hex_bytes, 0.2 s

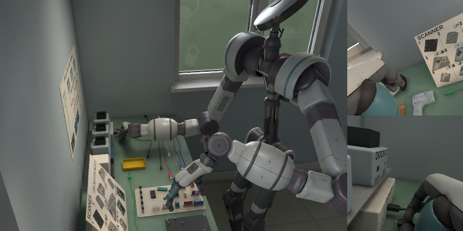R -344 1171 1817, -45 86 25, 1 -27 96, 0, tips 24 44 133, 27 71 136, 9 56 77. L 55 859 911, 0 100 0, 89 0 46, 119, tips 21 14 152, 30 -130 154, 6 -130 154. Base. Camera 1911, 0 49 87, 100 -1 0

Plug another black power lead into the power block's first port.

86F7F28307F681C807FFF800800800800800800800800814800800800800800800000800800800800800800800800800800800800
